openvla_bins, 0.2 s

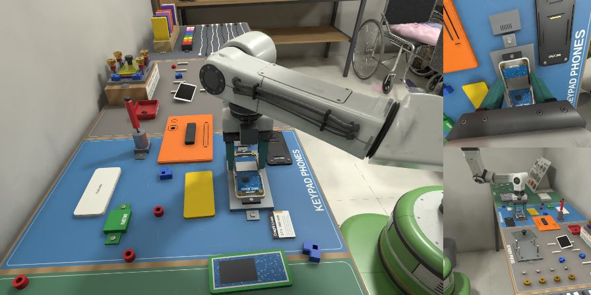R 53 30 578, 4 79 61, 100 -5 0, 56. Base. Camera 1208, -4 -79 -61

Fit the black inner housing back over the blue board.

128 126 127 128 128 128 151 128 128 128
